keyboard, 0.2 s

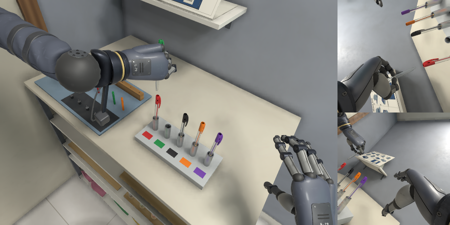R 257 372 216, -6 42 90, -4 -91 42, 96, tips 15 -12 123, 21 106 124, 4 106 125, -13 107 122, -28 104 102. L 2 292 448, 20 36 91, -98 12 17, 0, tips 18 -35 107, 19 -53 108, 7 -44 64, -10 -42 58, -21 -41 52. Base. Camera 553, 6 72 69, 100 -8 0

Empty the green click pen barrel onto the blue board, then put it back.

L> d10 f1 s13 i4 e6
